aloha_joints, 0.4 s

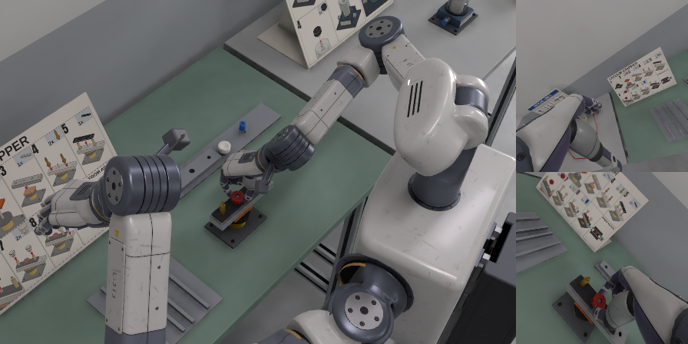R joints 73 49 -102 127 28 -73 88, 457 -137 104, -1 1 -100, 100 8 -1, 12, tips 14 28 124, 15 65 125, 6 45 63, -11 43 56, -22 41 51. L joints 101 65 -44 110 87 -115 40, 432 341 548, 0 0 -100, -100 0 0, 96, tips 15 12 123, 21 -106 124, 4 -106 125, -13 -107 122, -28 -104 102. Torso joints 809. Base. Camera -26 794 1435, 27 -58 -76, -87 -49 6
[1.766, 1.136, -0.759, 1.919, 1.524, -2.006, 0.697, 1.00, 0.015, 0.012, 0.123, 0.021, -0.106, 0.124, 0.004, -0.106, 0.125, -0.013, -0.107, 0.122, -0.028, -0.104, 0.102, 1.273, 0.849, -1.780, 2.222, 0.486, -1.268, 1.537, 0.12, 0.014, 0.028, 0.124, 0.015, 0.065, 0.125, 0.006, 0.045, 0.063, -0.011, 0.043, 0.056, -0.022, 0.041, 0.051, 0.809, 0.000, 0.000, 0.000]

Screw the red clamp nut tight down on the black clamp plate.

[1.765, 1.135, -0.760, 1.918, 1.523, -2.004, 0.696, 1.00, 0.015, 0.012, 0.123, 0.021, -0.106, 0.124, 0.004, -0.106, 0.125, -0.013, -0.107, 0.122, -0.028, -0.104, 0.102, 1.230, 0.773, -1.733, 2.208, 0.489, -1.478, 1.725, 0.00, 0.022, 0.068, 0.106, 0.023, 0.026, 0.104, 0.006, 0.045, 0.063, -0.011, 0.043, 0.055, -0.021, 0.041, 0.052, 0.809, 0.000, 0.000, 0.000]
